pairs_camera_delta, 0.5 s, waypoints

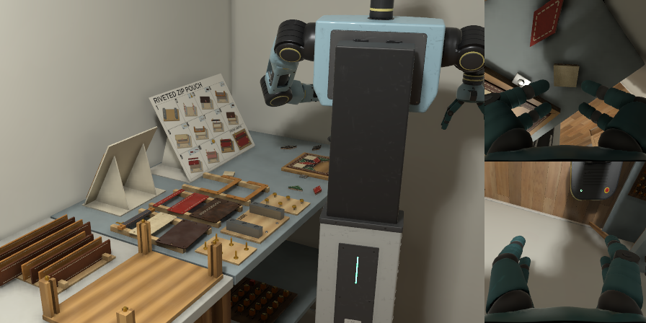R 696 -112 1832, 0 94 35, -96 -9 25, 112, tips 19 -66 131, 19 66 131, -19 66 131, -19 -66 131. L 380 -30 2113, 1 96 27, 99 -6 15, 38, tips 19 27 112, 19 -27 112, -19 -27 112, -19 27 112. Base. Camera 739, 0 -94 -35

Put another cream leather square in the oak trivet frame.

R: position x=+0 y=+0 z=+0 rotation rx=+0.1 ry=+0.0 rz=+0.0 thumb thumb_x=+0 thumb_y=+0 thumb_z=+0 index index_x=+0 index_y=+0 index_z=+0 middle middle_x=+0 middle_y=+0 middle_z=+0 ring ring_x=+0 ring_y=+0 ring_z=+0 | L: position x=+0 y=+19 z=+6 rotation rx=+0.5 ry=+2.3 rz=+0.9 grip=-3 thumb thumb_x=+0 thumb_y=-2 thumb_z=-2 index index_x=+0 index_y=+2 index_z=-2 middle middle_x=+0 middle_y=+1 middle_z=-2 ring ring_x=+0 ring_y=-1 ring_z=-2 | base forward=+0 left=+0 turn_left=+0.0
